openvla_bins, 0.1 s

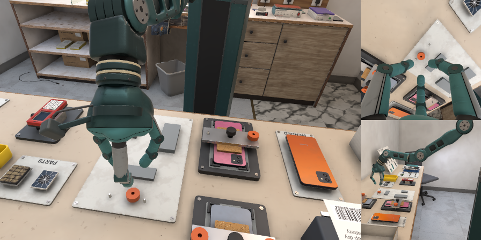R -88 81 406, -3 80 60, -5 -60 80, 37, tips 0 -27 153, 24 14 153, -23 13 152. Base. Camera 1208, 3 -80 -60

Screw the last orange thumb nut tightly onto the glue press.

128 132 131 128 128 128 65 128 128 128 128 128 128 128 128 128 128 128 128
